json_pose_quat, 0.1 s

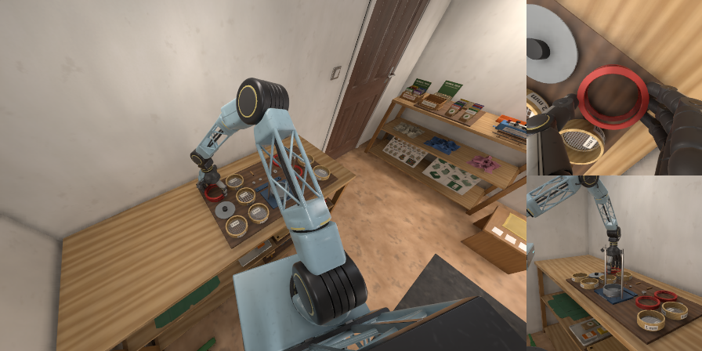R 708 272 50, 0 -1 -100, 65 76 -1, 116, tips 0 -73 176, 30 60 178, 0 66 178, -30 60 178. Head -17 48. Camera 16 180 884, 64 -20 -74, -29 -96 0
{"arm": {"position": [0.708, 0.272, 0.050], "rotation": [0.000, -0.346, -0.938, 0.003], "gripper": 0.116, "thumb": [0.000, -0.073, 0.176], "index": [0.030, 0.060, 0.178], "middle": [0.000, 0.066, 0.178], "ring": [-0.030, 0.060, 0.178]}, "head": [-0.297, 0.838]}

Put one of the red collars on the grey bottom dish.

{"arm": {"position": [0.708, 0.271, 0.090], "rotation": [0.001, -0.346, -0.938, 0.004], "gripper": 0.101, "thumb": [0.000, -0.059, 0.177], "index": [0.030, 0.055, 0.178], "middle": [0.000, 0.057, 0.178], "ring": [-0.030, 0.053, 0.178]}}
